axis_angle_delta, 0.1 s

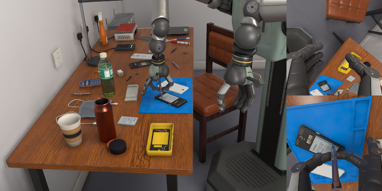R 496 -181 61, -4 -6 -100, 83 -56 0, 5, tips 0 -13 129, 23 81 144, 0 10 131, -23 81 144. L 472 291 216, 18 0 -98, 98 -2 18, 52, tips 0 36 145, 23 -34 146, 0 -34 146, -23 -34 146. Base. Camera 1056 971 770, -33 -80 -49, -90 42 -8

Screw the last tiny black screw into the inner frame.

right position: 0.0 0.0 0.1; gripper: 0.0; thumb: 0.0 2.1 -1.7; index: 0.0 0.1 -0.1; middle: 0.0 -3.3 -3.2; ring: 0.0 0.1 0.0
left position: 0.0 0.0 0.0; gripper: 5.2; thumb: 0.0 0.0 0.0; index: 0.0 0.0 0.0; middle: 0.0 0.0 0.0; ring: 0.0 0.0 0.0
base: 0.0 0.0 0.0
